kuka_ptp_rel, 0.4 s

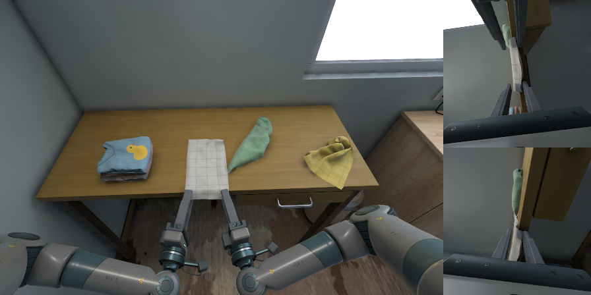R joints 38 25 -114 114 -61 -95 13, 478 -32 843, 98 20 -4, -4 0 -100, 32. L joints 35 33 -110 116 -64 -91 15, 481 86 844, 98 -18 -3, -4 0 -100, 32. Torso joints 765. Base. Head -3 49. Camera 132 -3 1487, 66 -3 -75, -5 -100 0

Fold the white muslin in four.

R: PTP_REL {A1 0.66, A2 0.19, A3 0.59, A4 0.07, A5 0.46, A6 0.69, A7 -0.18}
R: GRIP(27.6)
L: PTP_REL {A1 0.46, A2 0.23, A3 0.50, A4 0.69, A5 0.82, A6 0.40, A7 -0.46}
L: GRIP(27.6)
